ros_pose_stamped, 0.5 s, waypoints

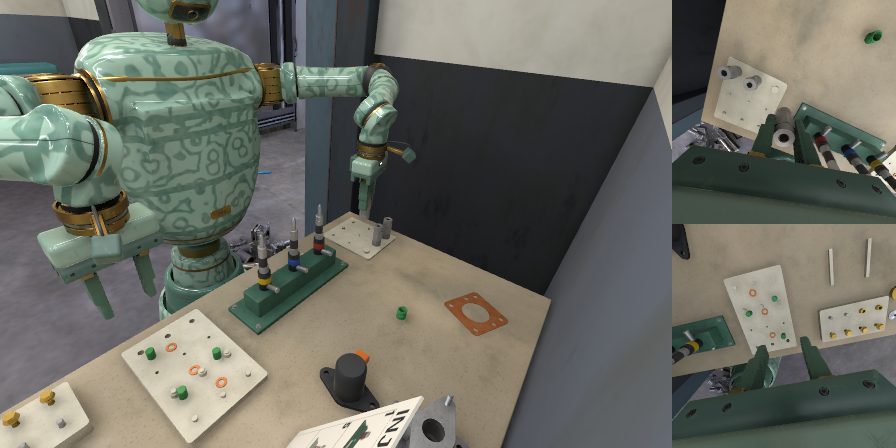R 428 -319 207, 0 0 -100, 1 -100 0, 45. L 465 210 169, 1 0 -100, 22 -98 0, 25. Base. Camera 843 -406 543, -52 68 -52, 77 63 6
right_pose: {position: {x: 0.4285, y: -0.3193, z: 0.2070}, orientation: {x: 1.000, y: 0.003, z: -0.001, w: 0.000}}
right_gripper: {position: 0.0450}
left_pose: {position: {x: 0.4648, y: 0.2098, z: 0.1690}, orientation: {x: -0.994, y: -0.109, z: -0.003, w: 0.000}}
left_gripper: {position: 0.0246}
base: {forward: 0.0000, left: 0.0000, turn_left: 0.000}

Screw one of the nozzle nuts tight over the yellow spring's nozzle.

right_pose: {position: {x: 0.4285, y: -0.3197, z: 0.2069}, orientation: {x: 1.000, y: 0.003, z: -0.002, w: 0.000}}
left_pose: {position: {x: 0.4461, y: 0.0912, z: 0.2531}, orientation: {x: -0.966, y: -0.259, z: 0.000, w: 0.004}}
left_gripper: {position: 0.0004}
base: {forward: 0.0001, left: 0.0001, turn_left: 0.000}
